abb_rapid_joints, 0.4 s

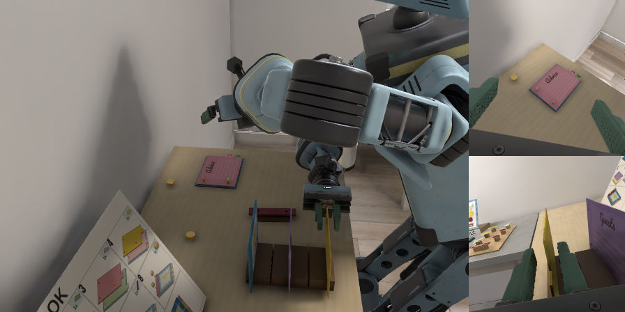R joints 67 17 -102 112 -76 -9 -64, 222 189 893, -6 100 0, 100 6 0, 26. L joints -29 134 53 132 -123 23 53, 467 70 1085, 49 -65 -58, -83 -55 -7, 110. Torso joints 440. Base. Camera 270 978 1537, 17 -84 -52, -98 -19 -2
T_ROB_R: MoveAbsJ [67.2,16.9,-102.1,111.9,-75.6,-9.4,-64.3], vmax, fine, tool0;
T_ROB_R: g_MoveTo 26.3;
T_ROB_L: MoveAbsJ [-29.5,133.7,53.3,131.6,-123.4,22.8,53.4], vmax, fine, tool0;
T_ROB_L: g_MoveTo 110.0;
Set_torso [439.8];
Set_base [0.0,0.0,0.0];

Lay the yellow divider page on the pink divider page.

T_ROB_R: MoveAbsJ [67.3,16.9,-102.1,112.0,-75.3,-9.4,-64.6], vmax, fine, tool0;
T_ROB_R: g_MoveTo 2.9;
T_ROB_L: MoveAbsJ [-29.3,133.7,53.3,131.6,-123.3,22.8,53.4], vmax, fine, tool0;
Set_base [0.1,0.1,0.0];
